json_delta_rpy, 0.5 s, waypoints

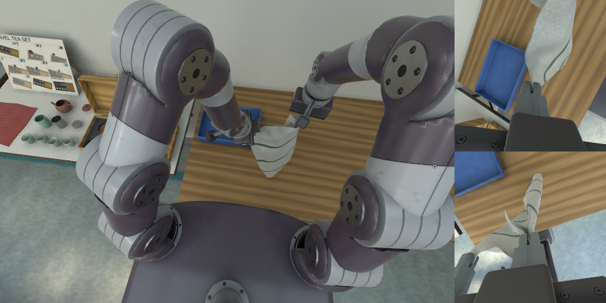R 424 -154 472, 10 1 -100, -18 -98 -3, 3. L 405 -11 414, 45 -26 -86, -89 -22 -40, 2. Base. Head 8 62. Camera 6 9 1021, 46 7 -88, 14 -99 0

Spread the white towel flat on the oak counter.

{"right": {"position": {"x": 5.8, "y": -0.8, "z": -0.1}, "rotation": {"roll": 1.8, "pitch": 0.5, "yaw": -20.4}, "grip": 0.00}, "left": {"position": {"x": 15.4, "y": 14.0, "z": 21.2}, "rotation": {"roll": 6.2, "pitch": 6.3, "yaw": -1.5}, "grip": 0.00}}
